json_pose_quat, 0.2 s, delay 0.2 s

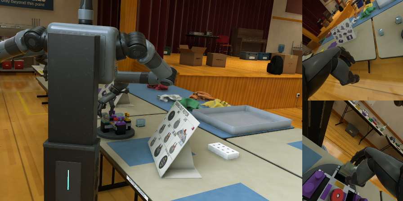R 419 -39 929, 0 -1 -100, -52 85 -1, 46, tips 17 15 123, 26 78 125, 6 78 125, -13 41 66. L 591 362 1089, 0 0 -100, -89 46 0, 39, tips 17 -19 124, 26 -74 125, 6 -75 124, -13 -40 66. Base. Camera -1250 -332 1425, 97 2 -23, 3 -100 8
{"right": {"position": [0.419, -0.039, 0.929], "rotation": [0.001, 0.271, -0.963, 0.003], "gripper": 0.046, "thumb": [0.017, 0.015, 0.123], "index": [0.026, 0.078, 0.125], "middle": [0.006, 0.078, 0.125], "ring": [-0.013, 0.041, 0.066]}, "left": {"position": [0.591, 0.362, 1.089], "rotation": [0.002, 0.518, -0.855, 0.000], "gripper": 0.039, "thumb": [0.017, -0.019, 0.124], "index": [0.026, -0.074, 0.125], "middle": [0.006, -0.075, 0.124], "ring": [-0.013, -0.040, 0.066]}, "base": [0.000, 0.000, 0.000]}

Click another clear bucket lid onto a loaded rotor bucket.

{"right": {"position": [0.430, -0.048, 0.963], "index": [0.026, 0.079, 0.125]}, "left": {"ring": [-0.013, -0.041, 0.065]}}
